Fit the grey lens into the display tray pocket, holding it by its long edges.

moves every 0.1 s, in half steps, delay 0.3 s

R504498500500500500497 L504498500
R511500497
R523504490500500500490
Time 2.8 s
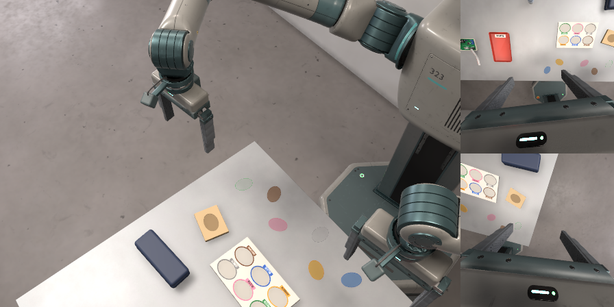C557 R461720407500600500428500569128e483666489 L555711315500600500428500569128e638656297

R547512475
R575522461500502500489
R602532448500504500500e497492462
R618538440500504500489e498488452
R627542436500504500500
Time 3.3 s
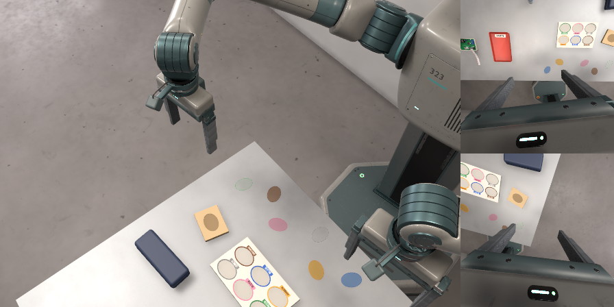C557 R467722404500600500428500569104e483666487 L555710315500600500428500569128e638656297

R629546435500504500489
R629548435 L502498501
R629550435498504499489e502492415
R628552434e505492405
R627556436499504497489e508492400
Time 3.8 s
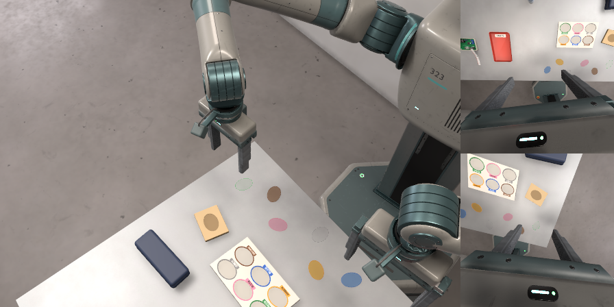C557 R490731392499600501430499571082e482664476 L555711315500600500428500569128e638656297

R626558438499504497500e511496393
R624562437499504497489
R620568439498504499500
R618574440
R611582443498504499500e522528381
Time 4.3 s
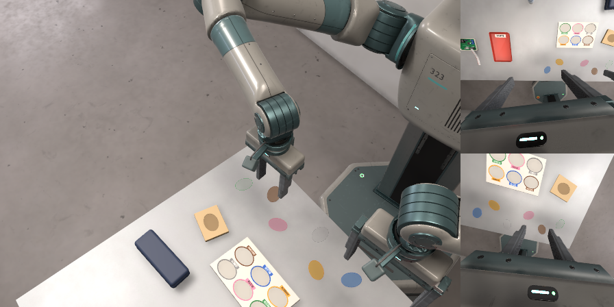C557 R512741380499600501432499573049e484662461 L555710315500600500428500569128e637656297

R605590447e527534381
R589596456e525542393
R567596468e518550415
R542584481e510548442
R521564491
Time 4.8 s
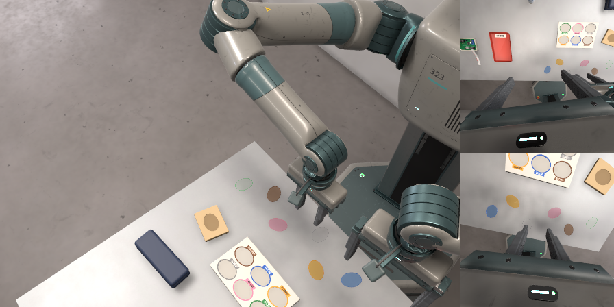C557 R536759368499600501434499575049e489666433 L555710315500600500428500569128e638656297

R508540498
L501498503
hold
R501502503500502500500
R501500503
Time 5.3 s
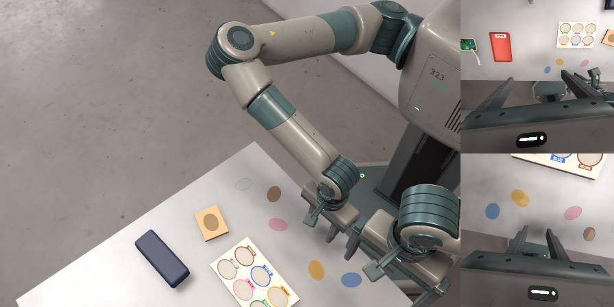C557 R541771365500600500434500575049e490673426 L555711315500600500428500569128e638656297

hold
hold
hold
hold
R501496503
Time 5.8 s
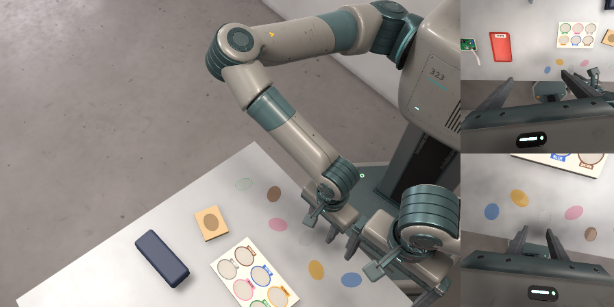C557 R541772365500600500434500575049e490673426 L555711315500600500428500569128e638656297

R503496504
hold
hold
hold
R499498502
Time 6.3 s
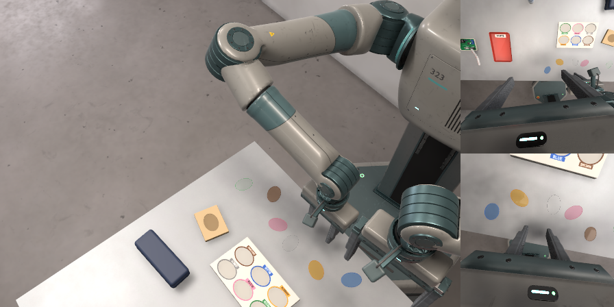C557 R541771365500600500434500575049e490673426 L555711315500600500428500569128e638656297

R489498499500496500500
R476498494500494500500
R450500487500488500500
R429500480500484500500
R418500479500482500500
R421498479500482500500
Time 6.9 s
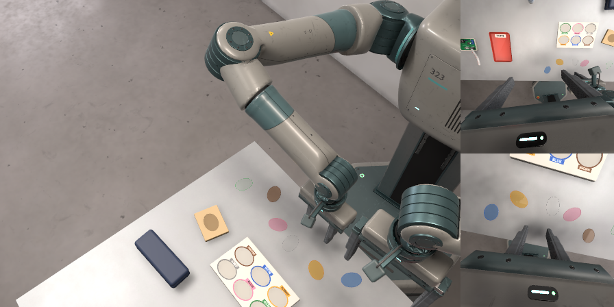C557 R539771365500600500433500574049e490673426 L555711315500600500428500569128e638656297

R436498484499486502500
R456498488499490502500
R476498494
hold
hold
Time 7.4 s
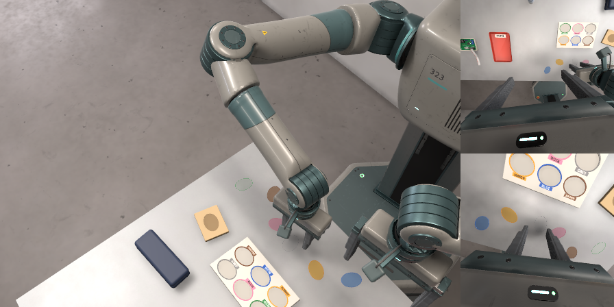C557 R524772361500600500425500566049e487677431 L555711315500600500428500569128e638656297

hold
hold
R500502500500500500497
R497506501500500500496
R497510501e500506496
R499512502500500500497e500506496
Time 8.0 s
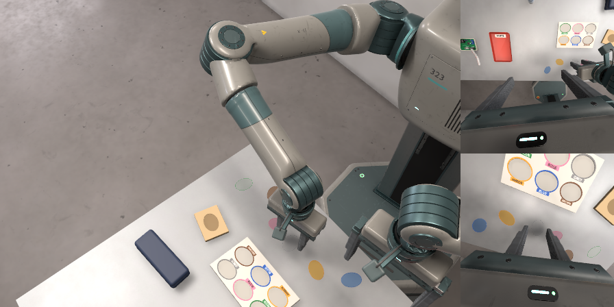C557 R522772360500600500424500565048e486677432 L555711315500600500428500569128e638656297

R500512500e501506494
R502512501
R502512501
R502512501
R502510501
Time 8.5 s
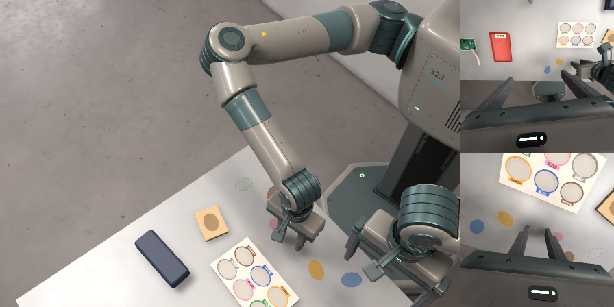C557 R521774360500600500424500565042e486678432 L555711315500600500428500569128e638656297

R502508501
R501506503
R501506503
R501506503
R502506501
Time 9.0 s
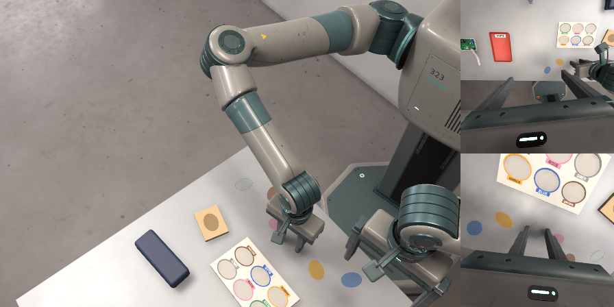C557 R521776360500600500424500565042e486679431 L555711315500600500428500569128e638656297

R502504501
R502498501
hold
hold
hold
hold
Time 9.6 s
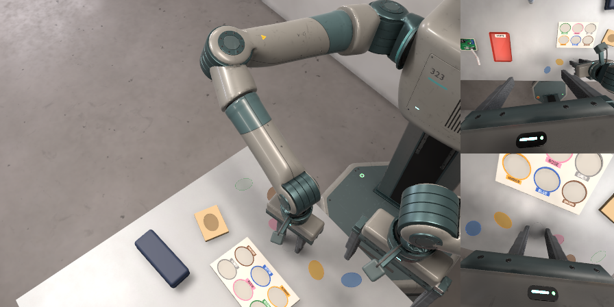C557 R521777360500600500424500565042e486680431 L555711315500600500428500569128e638656297

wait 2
R502500501500500500497
hold
R502500501500500500497
hold
R501500503500500500497
hold
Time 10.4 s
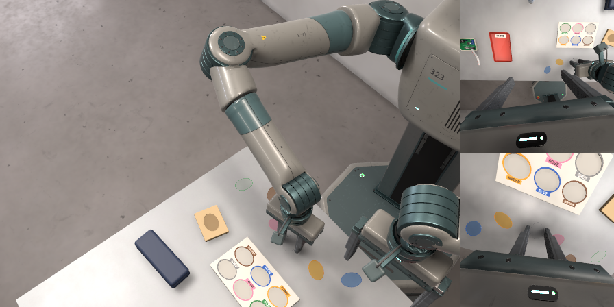C557 R522777360500600500424500565036e486680431 L555711315500600500428500569128e638656297

hold
R499488502500504500500
R496476503500510500500
R486462506500528500500
R475452509500546500500
R460450515499562502500
R449452516500570500500
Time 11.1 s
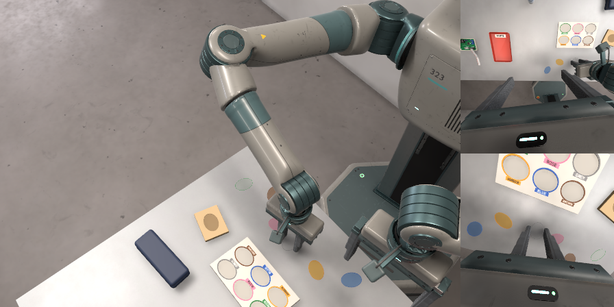C557 R521775360500600500426500567035e486680431 L555711315500600500428500569128e638656297

R441460518500574500500e493476539
R435466520500576500500e493478539
R434472522500576500500e493480539
R431474523500576500500
R429480523500576500500
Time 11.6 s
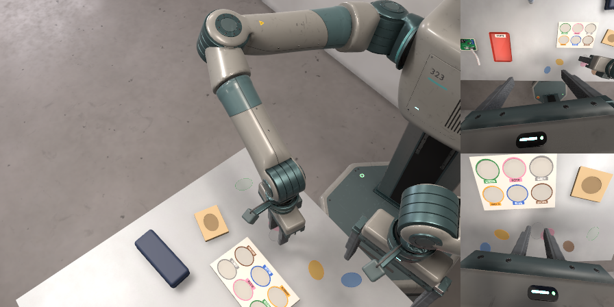C557 R512767362500600500460500592035e485675438 L555711315500600500428500569128e638656297

R429484523499576502500
R427486522499576502500
R430490522499576502500
R427492522500576500500e496498525
R429498523500576500500e496498520
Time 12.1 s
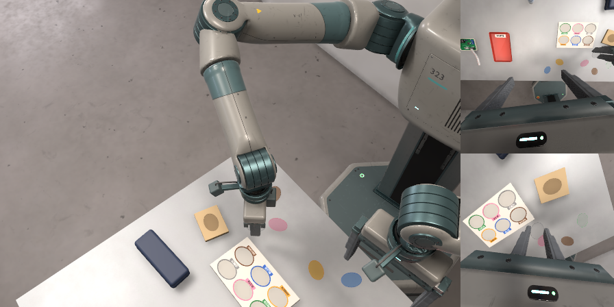C557 R497762367500600500517500599035e483671448 L555711315500600500428500569128e638656297

R427500522500576500500
R429504523502576501500
R430510522499576502500
R432518521499576502500
R442526519499568502500
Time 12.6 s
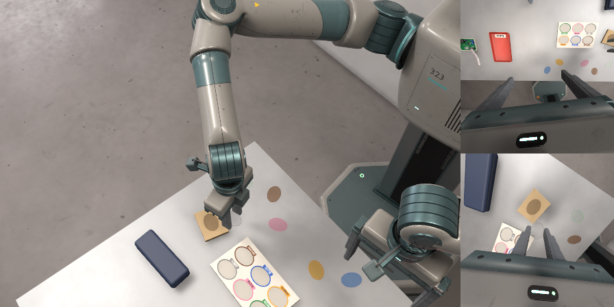C557 R482762371500600500564500577035e481671454 L555711315500600500428500569128e638656297

R456532515500556500500
R475534509502538501500
R488532505e499514488
R497520501e500510487
Re501504489
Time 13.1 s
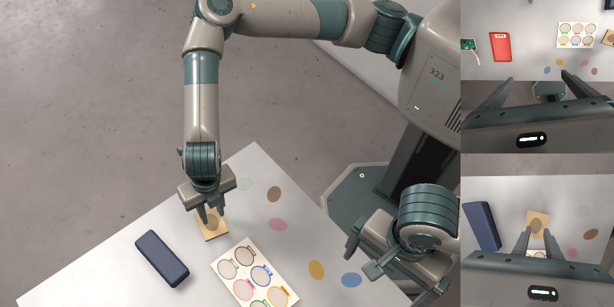C557 R471767375500600500591500542035e480674456 L555711315500600500428500569128e638656297

hold
hold
hold
R502500501
R503502499498500499500
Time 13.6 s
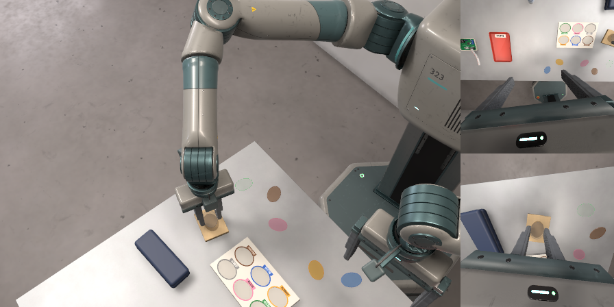C557 R471770375500600500592500539035e480675455 L555711315500600500428500569128e638656297

R504506497
R505508498
R504510500
R504510500500498500500
R502510501
R502508501
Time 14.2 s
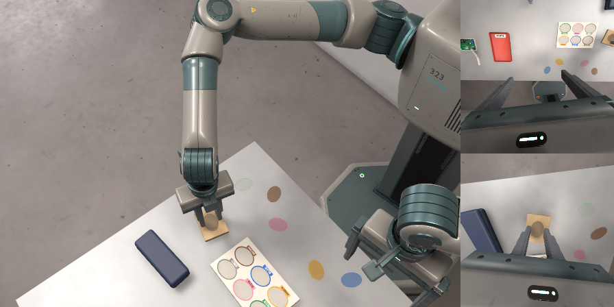C557 R471772374500600500592500539035e480676455 L555711315500600500428500569128e638656297

R502508501
R502506501
R502506501
R502504501
R502504501
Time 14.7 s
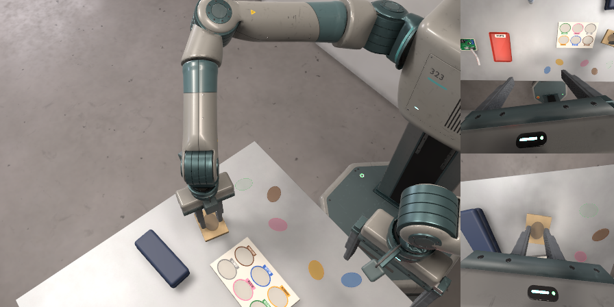C557 R471774374500600500592500540035e480677454 L555711315500600500428500569128e638656297

R502504501
hold
R502498501
hold
hold
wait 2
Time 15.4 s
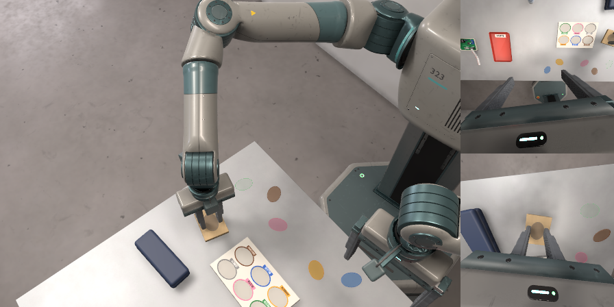C557 R471775374500600500592500540035e480677454 L555711315500600500428500569128e638656297

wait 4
R502500501500500500505
hold
hold
hold
R502494501
R502484501
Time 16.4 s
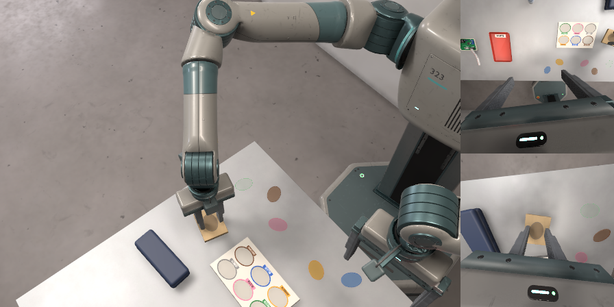C557 R471775374500600500592500540040e480677454 L555711315500600500428500569128e638656297

R502462501
R504434500
R504410500500500500515
R504396500
R502396501500500500530
R502404501e513456500
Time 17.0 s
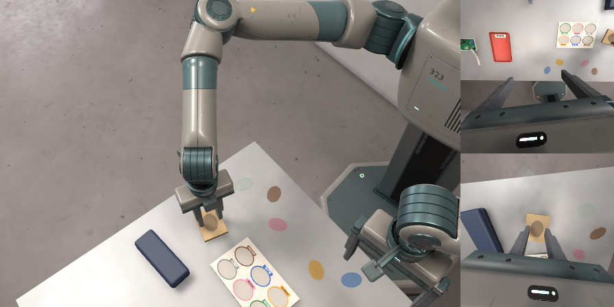C557 R471767374500600500592500540040e480674456 L555711315500600500428500569128e638656297

R502420501500500500510
R502442501
R504464502
R502480501
hold
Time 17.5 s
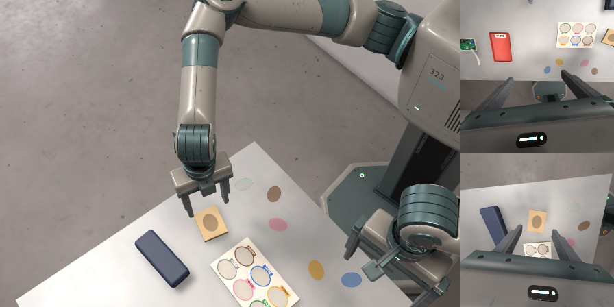C557 R471749374500600499592500540080e483666458 L555711315500600500428500569128e638656297

hold
hold
hold
hold
R504498500
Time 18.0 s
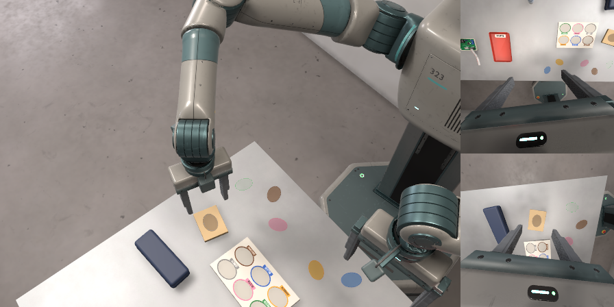C557 R471747374500600500592500540080e483665458 L555711315500600500428500569128e638656297

hold
hold
R504498500
hold
hold
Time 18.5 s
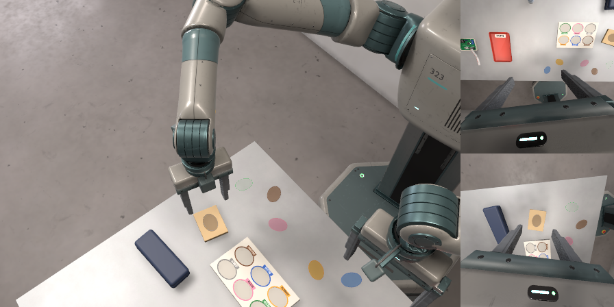C557 R471747374500600500592500540080e483665458 L555711315500600500428500569128e638656297

done
